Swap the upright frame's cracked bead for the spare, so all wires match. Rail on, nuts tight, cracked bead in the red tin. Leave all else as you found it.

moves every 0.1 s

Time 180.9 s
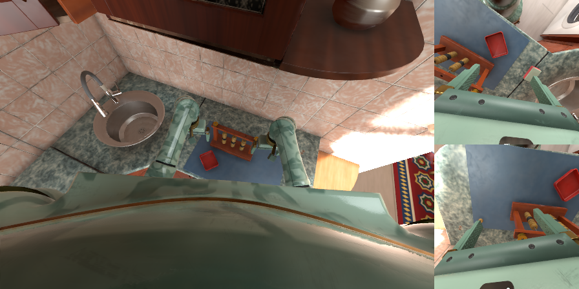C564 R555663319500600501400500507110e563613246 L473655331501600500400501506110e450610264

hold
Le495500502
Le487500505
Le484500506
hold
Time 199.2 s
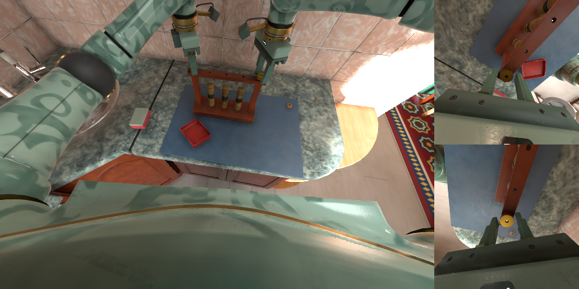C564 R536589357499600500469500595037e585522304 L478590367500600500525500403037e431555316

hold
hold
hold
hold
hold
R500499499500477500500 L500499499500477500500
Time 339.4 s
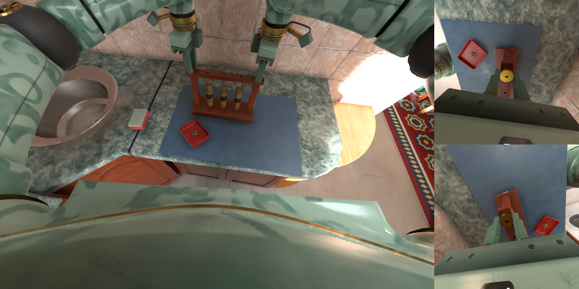C564 R534589357499600501463500407026e585533305 L477590367501600500544500590026e424538317

R501499499499555499500 L499500499500555501500
R501499499499555499500 L499500499500555501500
R501499499499555500500 L499500499500555501500
R501499499499555500500 L499500499500554501500
R501499499499555500500e494483500 L499501499500555501500
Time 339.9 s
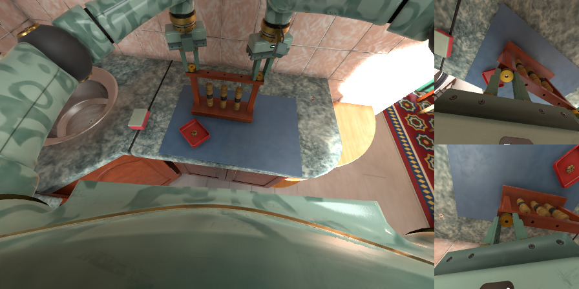C564 R534589358500600501401500486026e584525305 L477590367501600500600499508026e425545317

R501499499499554500500 L500501499500555501500
R501499499499555500500 L500501499500555501500
R501499499499546500500 L500501499500546501500
R501499499499524500500 L500501499500525501500
R501499499500507499500
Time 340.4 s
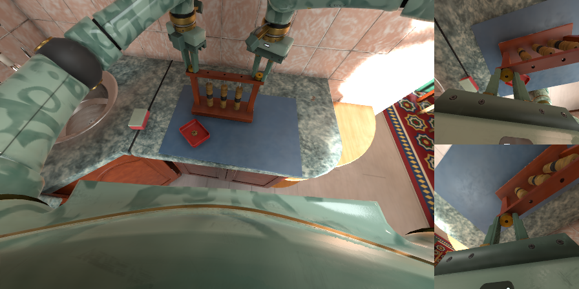C564 R534589358499600500418499557026e582519305 L477590367501600500578499438026e427549316

hold
hold
hold
R501499500500499500511 L500501499500499500511
hold
L500500499
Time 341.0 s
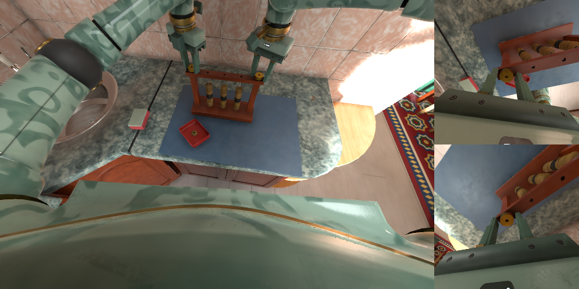C564 R535589358499600500418499557037e582519305 L477590367501600500579499438037e427550316

R499499499
R499499499500492499500 L500499499500492501500
R499499499500472500500 L500499499500472500500
R500500499500455500500 L500499500501455500500
R501500499500449500500 L500499500500449500500
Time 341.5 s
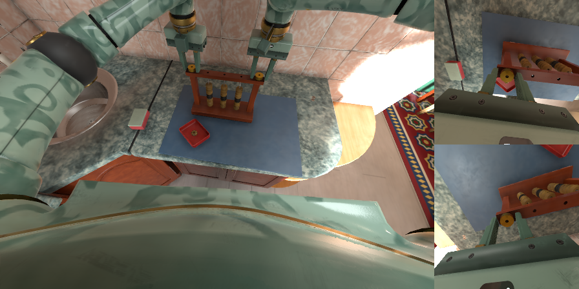C564 R534589358500600500402500522037e583522305 L477590367500600500596500472037e426547317

R500499499500449500500 L501499499500449499500
R500500499501449500500e504510500 L500499499500449500500
R499500499501448500500 L500499499500449500500
R500500499500449500500 L500499500500449499500
R500500500500449500500 L499500500500448500500
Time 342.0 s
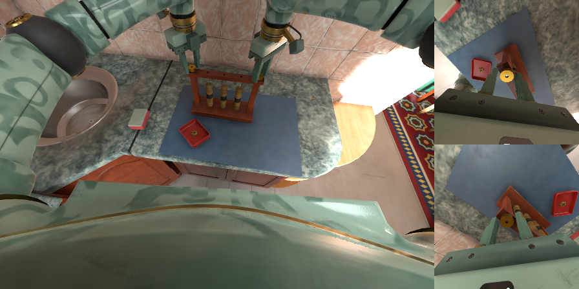C564 R534589358500600500435500424037e585529306 L477590367500600500570500571037e424542317

R500500500500449500500 L499499500500448500500
R500500499500449500500 L500499499500449500500
R500499499500449500500 L501499499500449500500
R500499499500448501500 L501499499501449499500
R500500499501448501500 L500499499501449499500
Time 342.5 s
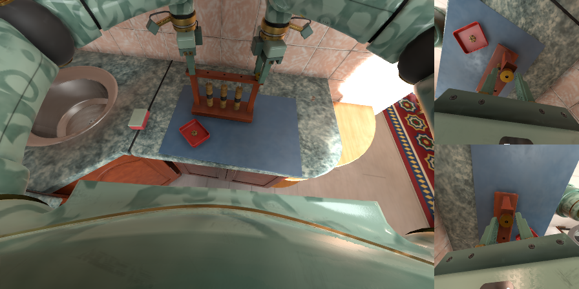C564 R534589357500600499527500404037e585536306 L477590367500600501480499598037e424536317

R500500499501449500500 L500499500500448499500
R500500499500449500500 L500499500499449499500e502485500
R500500500500449500500 L500499499500449500500
R500500500501449500500 L500499499500449500500
R499499499501449501500 L500498499500449499500
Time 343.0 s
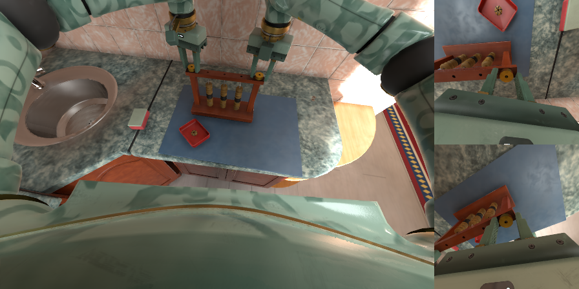C564 R534589357500600500595500469037e584543306 L477590367500600500407500537037e424528317

R499499499500449501500 L500499499500449499500
R500500499500448500500 L500499500500448499500
R500500499501449500500 L501499500500449499500
R500500499501449500500 L500499499500449500500
R500500499500449500500 L500499499500449500500
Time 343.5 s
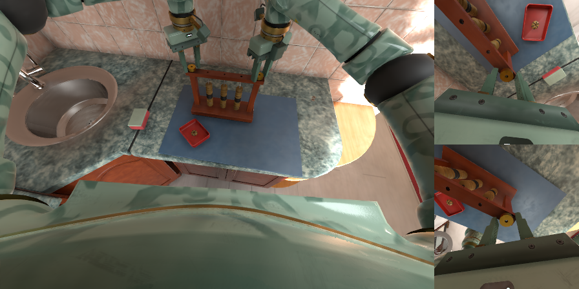C564 R534589357500600500579500562037e582550305 L477590367500600500417500444037e426522316

R500499500500457500500 L500499500500457499500
R500499500500477500500 L500499500500477499500
R500500499500493500500 L500499499500493500500
hold
R500500499500501500463 L500499500500500500463
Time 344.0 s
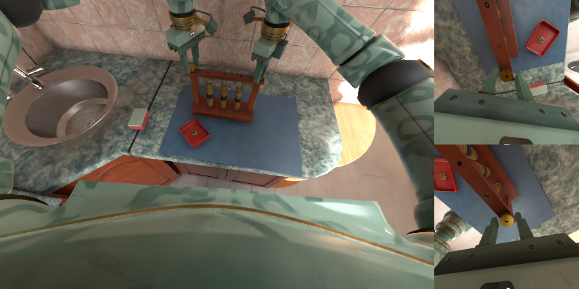C564 R534589357500600500556500583032e581552305 L477589367500600500438500421035e427520316

hold
R499499499500500500500
hold
R499499500500509500500 L500500499500509500500
R499499500500530500500e500496501 L500500499500531500500e499504501
R499499500500548500500e505487501 L500500499500548500500
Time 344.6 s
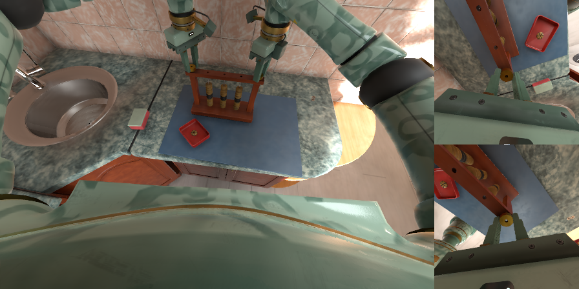C564 R534589357500600500572500569026e582551305 L477590367500600500424500436026e426521316

R500499500500554500500 L500500499500554501500
R500499500500555500500 L500500499500555501500
R500499500500556500500 L500500499500556501500
R500499500499556499500 L500500499500555501500
R501499501499556499500 L500500499500555501500
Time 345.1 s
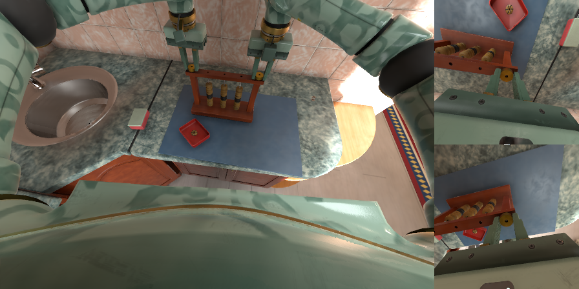C564 R534589357500600500596500474026e584543306 L477589367500600500406500533026e424528317

R501499501500556499500 L500501499500555501500
R501499500500556499500 L500501499500555501500
R502499500500556499500 L500501499500555501500
R502499500499555499500 L500501499500555501500
R502499500499556499500 L500501499500555501500e501509500
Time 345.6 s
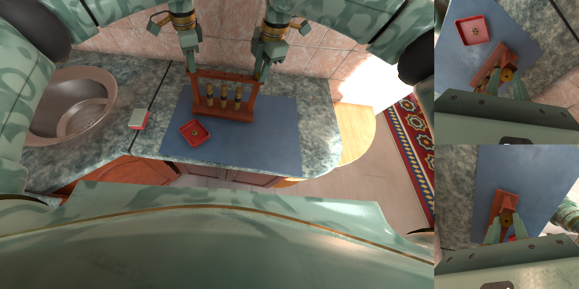C564 R534589357499600500526500403026e585536306 L477589367501600500482500598026e424535317

R502499500499556499500 L500501499500555501500
R502499499499555499500 L500501499500555501500
R502499499499556499500 L500501499500555501500
R502499499499556499500 L500501499500554501500
R502499499499555499500 L500501498501555501500
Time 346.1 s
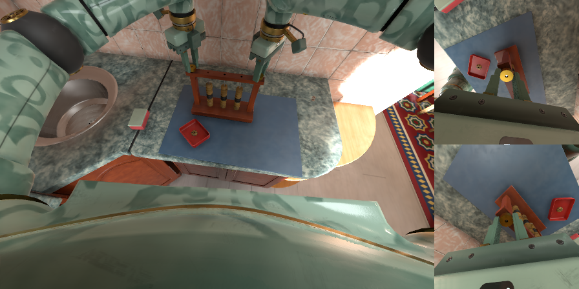C564 R534589358500600501437500423026e585529305 L477590367501600500569500573026e425541317

R502499498499555500500 L500501498500555501500
R502499498499556500500 L500501498500555501500
R501499498499552500500 L500501498500551501500
R501499498499542500500 L500501498500541501500
R501499498499532500500 L500501498500532501500
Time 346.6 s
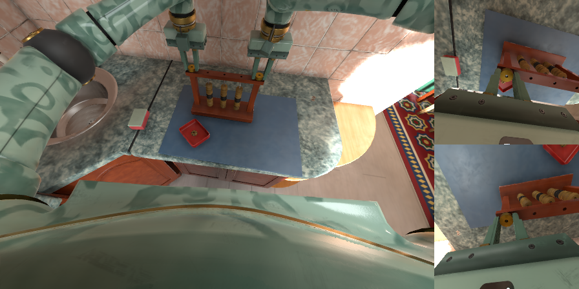C564 R534589358500600501401500517026e583522305 L477590367500600501597500476026e426547317

R500499498499526500500 L500501498499526500500
R500499499499520500500 L500501499499519500500
R500499499500511500500 L500501499500510500500
hold
R500499499500502500500
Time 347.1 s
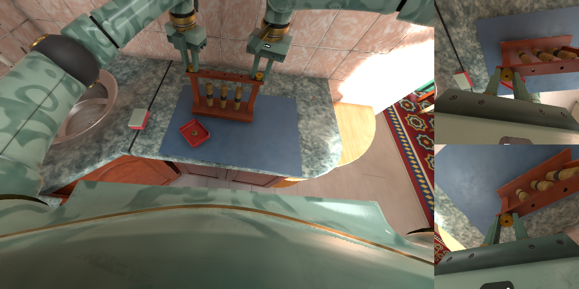C564 R534589358500600500410500543026e582520305 L477590367500600500587500451027e426548317

hold
hold
R500499499500502500522 L500501499500501500521
hold
hold
hold
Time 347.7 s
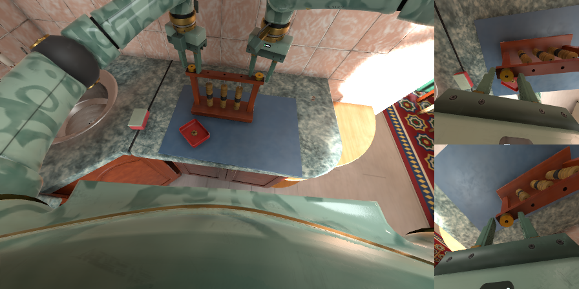C564 R534589357500600500410500544048e582520305 L477590367500600500587500450048e426549317

R501498500500500500500 L500498499
R500495500 L500495499
R500491498 L499491498
R500486495500498500500 L498485496500498500500
R502481490500496500522e506485494 L496481491500496500522
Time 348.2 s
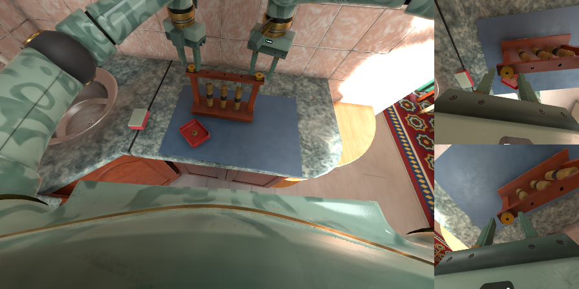C564 R534587357500600500410500544048e583518304 L477587366500600500587500450048e425546317

R503478482500493500500 L492479484500493500500
R504479474500490500500 L487479477500490500500
R505483469500488500500 L484483473500488500500
R505487470499488500500 L485488473499488500500
R504491476499490500500 L488492478499490500500
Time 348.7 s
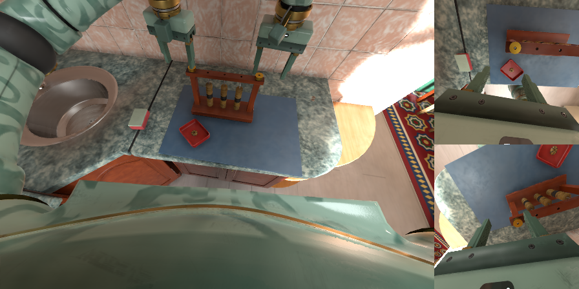C564 R537576344500600501403500526070e592510298 L470577355500600501595500468070e412539314

R503495484499493500500 L492494486499493500500
R502498492 L496497493499496500500
R501499497500499500500 L499499497
hold
hold
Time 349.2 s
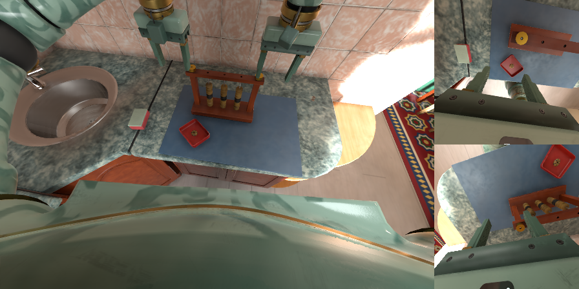C564 R538575339500600500402500519070e595509296 L468575351500600500597500474070e408537312

hold
hold
hold
hold
hold
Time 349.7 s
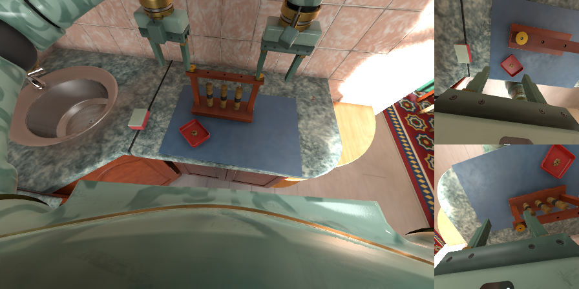C564 R538575339500600500402500519070e595509296 L468575351500600500597500474070e408537312

hold
hold
hold
hold
hold
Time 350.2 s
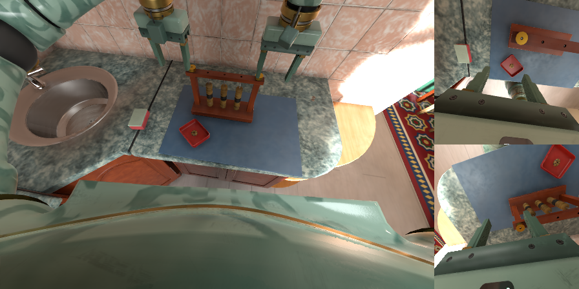C564 R538575339500600500402500519070e595509296 L468575351500600500597500474070e408537312

done
